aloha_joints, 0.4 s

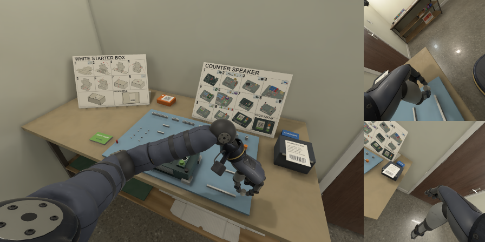R joints -11 130 22 114 104 -52 43, 500 -305 312, 0 0 -100, 100 0 0, 96, tips 15 -12 123, 21 106 124, 4 106 125, -13 107 122, -28 104 102. L joints 48 30 -48 105 72 -80 -24, 478 44 60, 0 2 -100, -16 99 2, 4, tips 16 -33 124, 16 -60 126, 7 -44 66, -10 -42 59, -21 -40 53. Torso joints 633. Base. Head 33 37. Camera 123 47 559, 67 43 -60, 54 -84 0
[0.839, 0.516, -0.846, 1.833, 1.261, -1.399, -0.421, 0.04, 0.016, -0.033, 0.124, 0.016, -0.060, 0.126, 0.007, -0.044, 0.066, -0.010, -0.042, 0.059, -0.021, -0.040, 0.053, -0.189, 2.261, 0.391, 1.997, 1.812, -0.901, 0.759, 1.00, 0.015, -0.012, 0.123, 0.021, 0.106, 0.124, 0.004, 0.106, 0.125, -0.013, 0.107, 0.122, -0.028, 0.104, 0.102, 0.633, 0.000, 0.000, 0.000, 0.575, 0.645]

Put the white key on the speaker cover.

[0.875, 0.680, -0.757, 1.874, 1.404, -1.508, -0.494, 0.00, 0.016, -0.039, 0.122, 0.017, -0.054, 0.123, 0.006, -0.044, 0.068, -0.010, -0.042, 0.060, -0.021, -0.040, 0.054, -0.189, 2.260, 0.390, 1.997, 1.812, -0.901, 0.759, 1.00, 0.015, -0.012, 0.123, 0.021, 0.106, 0.124, 0.004, 0.106, 0.125, -0.013, 0.107, 0.122, -0.028, 0.104, 0.102, 0.633, 0.000, 0.000, 0.000, 0.573, 0.645]
